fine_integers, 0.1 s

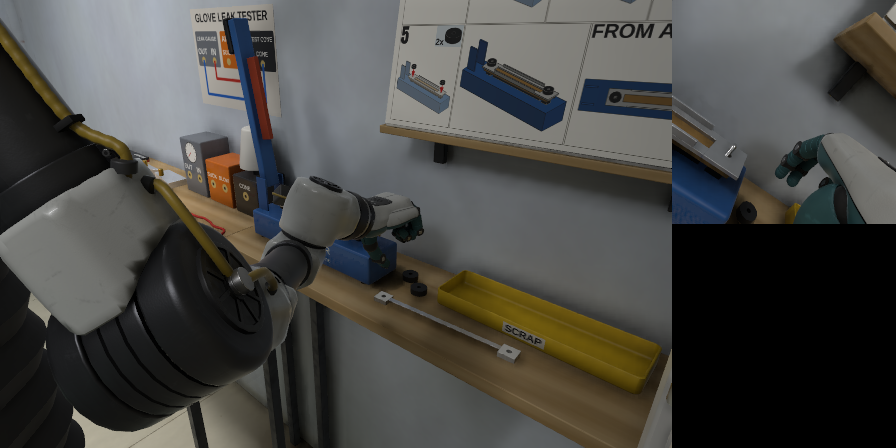R 423 -509 86, 35 -30 -89, 68 -57 46, 50, tips 15 14 124, 24 79 126, 6 80 125, -10 40 66, -22 39 59. Base. Camera -236 -477 424, 91 9 -41, 8 -100 -3
42269,-50943,8556,24423,11416,2713,5010,1469,1437,12437,2389,7938,12556,641,7955,12520,-969,4025,6569,-2165,3860,5917,0,0,0

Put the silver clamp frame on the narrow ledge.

43630,-47806,10046,23044,10885,3505,5034,1483,1414,12437,2386,7954,12557,637,7983,12585,-974,4030,6551,-2130,3852,5885,6,-15,-1
